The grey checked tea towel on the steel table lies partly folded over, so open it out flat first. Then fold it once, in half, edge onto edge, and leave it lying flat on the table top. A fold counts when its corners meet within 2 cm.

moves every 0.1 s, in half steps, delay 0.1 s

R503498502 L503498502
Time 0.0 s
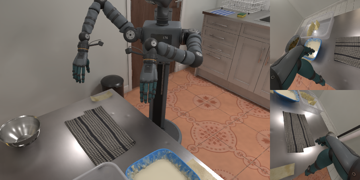C533 R427655525500600500486500401096t515488623i521606624m504606625r487607622l472604602e448567599 L510640459500600500515500599096t515512623i521394624m504394625r487393622l472396602e575617499

R503498499
R504500493496500499500
R509500482489500498500 L502500501
R515500467484500499500
R518500454479500498500
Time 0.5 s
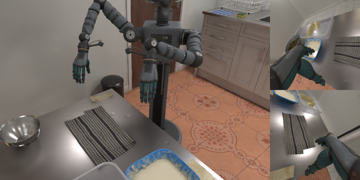C533 R428655522501600495486495401096t515488623i521606624m504606625r487607622l472604602e446569598 L510640459500600500514500599096t515512623i521394624m504394625r487393622l472396602e575617499

R519498446473502497500
R521496439469506496500
R522496438469510496500
R519496438470516495500e466544480
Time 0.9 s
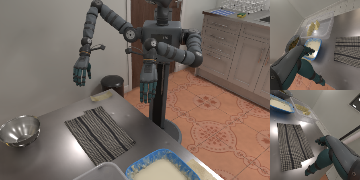C533 R432654508503597475482476405096t515488623i521606624m504606625r487607622l472604602e441575596 L510640459500600500515500599096t515512623i521394624m504394625r487393622l472396602e575617499

R515496441470522495500e462556485
R510500449473526494500e464560481
R506504458478530493500e468562479
R504510469486534493500e470568480
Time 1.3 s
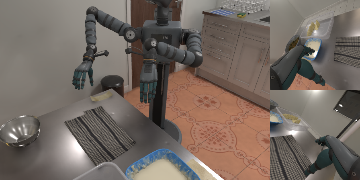C533 R434654494501589455465458416096t515488623i521606624m504606625r487607622l472604602e433587592 L510640459500600500514500599096t515512623i521394624m504394625r487393622l472396602e575617499

R500516481494538494500e473570480
R500522493500540493500
R502526504507540490500
R505526515514538490500
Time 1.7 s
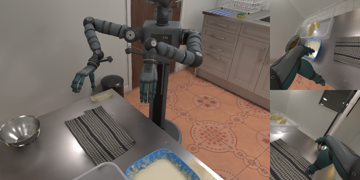C533 R434658490493588453440459432096t515488623i521606624m504606625r487607622l472604602e429602587 L510640459500600500515500599096t515512623i521394624m504394625r487393622l472396602e575617499

R508526524519536489500
R513526530522532488500
R519524537523526487500
R521522540526522486500
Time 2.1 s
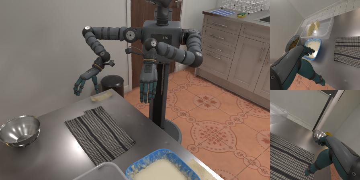C533 R436665496492595469421475445096t515488623i521606624m504606625r487607622l472604602e427614583 L510640459500600500514500599096t515512623i521394624m504394625r487393622l472396602e575617499

R524518540527518489500
R525516538527514489500e505550482
R523510537524510489500e507546486
R521508533520508492500e506534487
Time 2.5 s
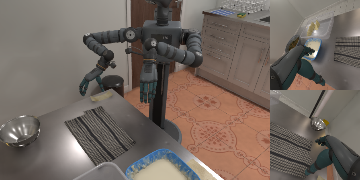C533 R441669505498599489412493452096t515488623i521606624m504606625r487607622l472604602e428623580 L510640458500600500514500599096t515512623i521394624m504394625r487393622l472396602e575617499

R520506528516504494500e505526489
R515504522513502494500
R510502514509502497500
hold
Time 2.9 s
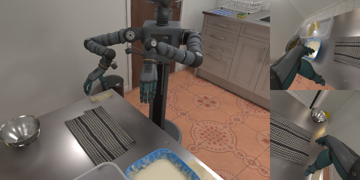C533 R445670511503600501411503455096t515488623i521606624m504606625r487607622l472604602e429627578 L510640459500600500515500599096t515512623i521394624m504394625r487393622l472396602e575617499

hold
R501498503
hold
hold
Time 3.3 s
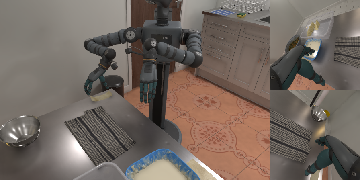C533 R445670511503600502411504455096t515488623i521606624m504606625r487607622l472604602e429627578 L510640459500600500515500599096t515512623i521394624m504394625r487393622l472396602e575617499

hold
hold
R502498504
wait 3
R503504502 L503504502
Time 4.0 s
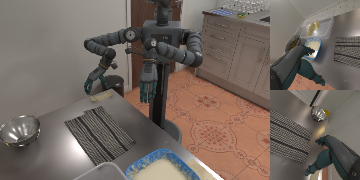C533 R445670512503600502411503455096t515488623i521606624m504606625r487607622l472604602e429627578 L510640459500600500515500599096t515512623i521394624m504394625r487393622l472396602e575617499

R503518502e501522498 L503518502e497518501
R502534501e501538498 L503534502e497534501
R502544501e501544498 L503546502e499544502
R502540501e500540500 L502542501e499540502
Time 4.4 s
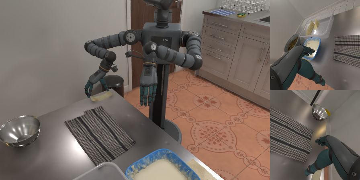C533 R445677512503600502411504455096t515488623i521606624m504606625r487607622l472604602e429633578 L510647459500600500514500599096t515512623i521394624m504394625r487393622l472396602e575624499

R501536503e500538500 L502536504e497536501
R501536503e500540500 L502536504e497538501
R502536504e501542498 L503536502e497538501
R502536501e501542498 L502534501e497536501
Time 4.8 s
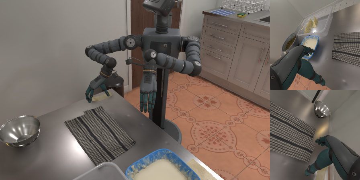C533 R445686512503600502411503455096t515488623i521606624m504606625r487607622l472604602e429641579 L510656459500600500515500599096t515512623i521394624m504394625r487393622l472396602e575632499

R502534501e501538498 L502532501e497534501
R502530501e501536498 L502532501e497532501
R502526504e499534497 L503528502e497530501
R502516504e499532497 L503518502e496524499
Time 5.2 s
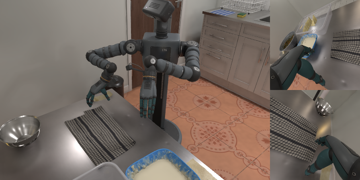C533 R445693512503600502411504455096t515488623i521606624m504606625r487607622l472604602e429649578 L510663459500600500515500599096t515512623i521394624m504394625r487393622l472396602e575640499

Re499518497
R502498501
hold
hold
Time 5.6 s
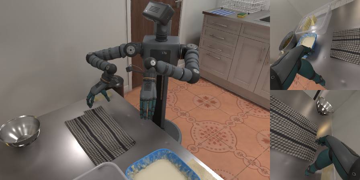C533 R445694512503600502411503455096t515488623i521606624m504606625r487607622l472604602e429651578 L510664459500600500515500599096t515512623i521394624m504394625r487393622l472396602e575641499

hold
R502502501t500505501i500495501m500494500r500495500l500496502 L497510498500508500500t500495501i500505501m500506500r500506500l500504502
R503504502t500511501i500489501m500489500r500489500l500492504 L489522495500518500500t500489501i500511501m500511500r500511500l500508504
R503506502499502502500t500511501i500488501m500488500r500488500 L482534491499526502500t500489501i500512501m500512500r500512500
R505506503t500513500i500488500m500488500r500488500l500495502 L480540487499530502500t500487500i500512500m500512500r500512500l500505502
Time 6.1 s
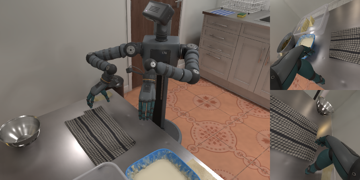C533 R445695512503600501411503455087t515496624i521597626m504598625r488599622l472599605e429651578 L508667458500600500524500597086t515504624i521403626m504402625r488402622l472401605e575643499

R505506503t500512500i500489500m500488500r500488500l501494503 L480540487500532500500t500488500i500511500m500512500r500512500l501506503
R502508504499500502500t500512500i500489500m500488500r500488500l501490503 L480540487500532500500t500488500i500511500m500512500r500512500l501510503
R502508504498502503500t500512500i500489500m500488500r500488500l500488502 L477542487499532502500t500488500i500511500m500512500r500512500l500512502
R503506502t500505500i500498500m500499500r500495500l500491501 L477542487499534502500t500495500i500502500m500501500r500505500l500509501
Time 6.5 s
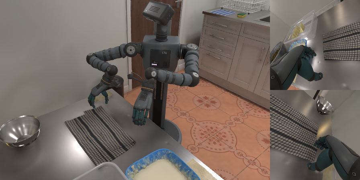C533 R446697512502600501410502456058t515510624i521583626m504583625r488583622l473589609e429652578 L503677454500600500547499588057t515490624i521417626m504417625r488417622l473411609e575648500

R505506503t501517498i500492499m500497499r500496500l500493500 L479540488499534502500t501483498i500508499m500503499r500504500l500507500
R505506503499500502500t500501500i500497500m500497500r500498500l500497500 L479540488499532502500t500499500i500503500m500503500r500502500l500503500
R503508502t500505500i500495500m500496500l500497500 L477542487500532500500t500495500i500505500m500504500l500503500e477500506
R502508504501502503500t499495500i500501500m500497500 L477546487500532500500t499505500i500499500m500503500e472492506
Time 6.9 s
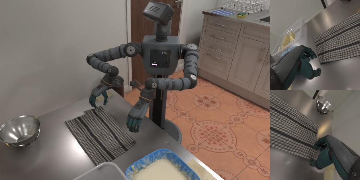C533 R446698512500600500410500457041t515521624i521576625m504578625r488578622l472580609e430654578 L497686451500600501568500574041t515479624i521424625m504422625r488422622l473420609e571650501

R502510504t500497500m500499500r500499500 L482550488497524501500t500503500m500501500e474494507
R503512502t500497500i500501500 L487554491497514501500t500503500i500499500e471498507
R503512502 L492548494499506502500e473504508
R503508502 L495536497e477502506
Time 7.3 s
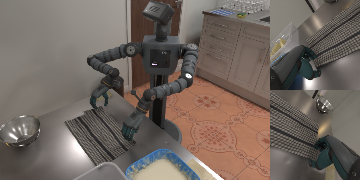C533 R447701513499600500410500457044t515517624i521576625m504577625r488577622l472579609e430655578 L493698448500600500578500562044t515482624i521424625m504423625r488423622l472421609e566650502

R503504502 L498518499500500500500e481500507
L502502501
hold
hold
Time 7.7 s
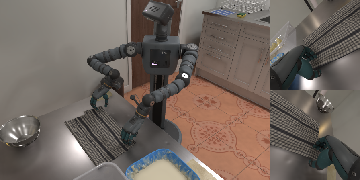C533 R447702513499600500410500457044t515517624i521576625m504577625r488577622l472579609e430656578 L492702447500600500579500562044t515483624i521424625m504423625r488423622l472421609e564650503

hold
hold
L504498505
L506498506
hold
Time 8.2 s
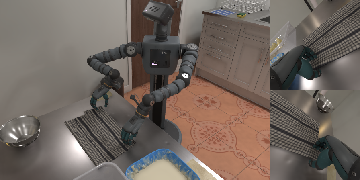C533 R447702513499600500410500457044t515517624i521576625m504577625r488577622l472579609e430656578 L492702448500600500579500562044t515483624i521424625m504423625r488423622l472421609e565650502

hold
L502498504
hold
R502502501 L502500504
R502506501 L503504502
R502510501 L503508502
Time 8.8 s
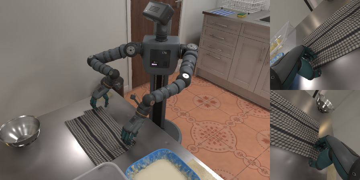C533 R447702512499600500410500457044t515517624i521576625m504577625r488577622l472579609e430656578 L493702448500600500578500562044t515483624i521424625m504423625r488423622l472421609e565650502

R501510503 L502510504
R501510503 L502510504e494496501
R502510501 L502510504e493498503
R502510501 L504508501e495500504
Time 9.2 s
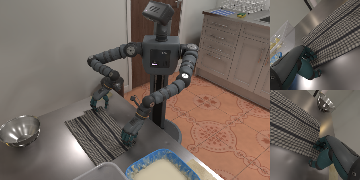C533 R447705512499600500410499457044t515517624i521576625m504576625r488577622l472579609e430657578 L493704448500600500578500562044t515483624i521424625m504424625r488423622l472421609e565650503

R503512502 L502510504
R502498501 L502498504
R502498501501500498500
Rm500500501
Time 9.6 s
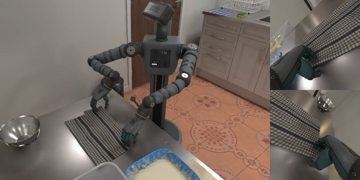C533 R446705512499600500410499457044t515517624i521576625m504576625r488577622l472579609e431657578 L492705448500600500578500562043t515483624i521424625m504424625r488423622l472421609e565650503

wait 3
L503500502
R503502502 Li500499500
Rt500504500i500496500m500496500r500496500l500496500 L503502502t500496500i500504500m500503500r500504500l500504500
Rt500505500i500495500m500495500r500495500l500495500 Lt500495500i500505500m500505500r500505500l500505500
Ri500495500m500495500r500495500l500495500 Li500505500r500505500l500505500
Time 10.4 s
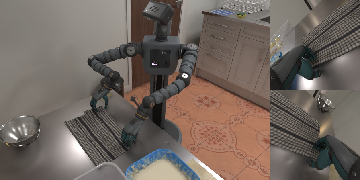C533 R447705512499600500410499457040t515519624i521574625m504574625r488575622l472577609e431657578 L492705448500600500579500562040t515481624i521426625m504425625r488425622l472423609e565650503

Rt500504500i500495500m500495500r500495500l500495500 Lt500496500i500505500m500504500r500505500l500505500
Rt500503500i500495500m500495500r500495500l500495500 L504502505t500497500i500505500m500504500r500505500l500505500
R503502502t500503500i500495500m500495500r500495500l500495500 Lt500497500i500505500m500504500r500505500l500505500
R503504502t500504500i500495500m500496500r500495500l500495500 Lt500497500i500505500m500504500r500505500l500505500
